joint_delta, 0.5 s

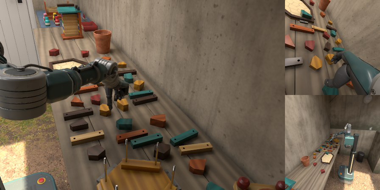R joints 121 75 -132 118 94 -40 -6, 475 -229 87, 1 -1 -100, 73 69 0, 62, tips 15 8 125, 23 85 125, 7 86 126, -10 41 65, -21 39 60. Torso joints 665. Base. Camera 165 -985 625, 43 73 -52, 88 -48 5

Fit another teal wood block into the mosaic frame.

R352516637317777373001499t500500500i500500500m500499500r500500500l501500499 B500500500
